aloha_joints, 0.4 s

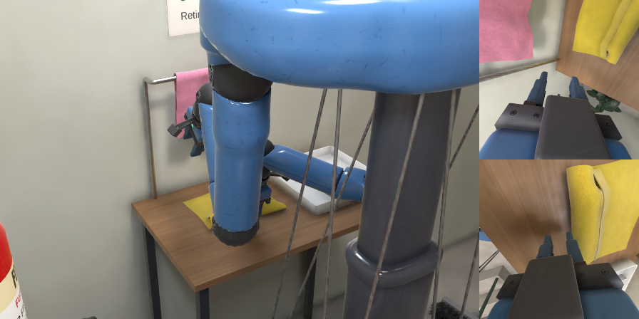R joints -37 1 100 -7 -92 -54, 415 3 851, 21 0 -98, 98 1 21, 29. L joints -16 4 128 -10 -97 -78, 524 126 1056, 60 1 -80, -80 0 -60, 46. Torso joints 742. Base. Camera -696 639 1693, 78 -42 -46, -48 -88 0
[-0.283, 0.075, 2.237, -0.175, -1.688, -1.359, 0.49, -0.646, 0.019, 1.748, -0.125, -1.599, -0.948, 0.31, 0.742, 0.000, 0.000, 0.000]

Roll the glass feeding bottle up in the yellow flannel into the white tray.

[-0.350, 0.034, 2.357, -0.267, -1.567, -1.329, 0.49, -0.621, 0.048, 1.679, -0.151, -1.504, -0.966, 0.31, 0.742, 0.000, 0.000, 0.000]
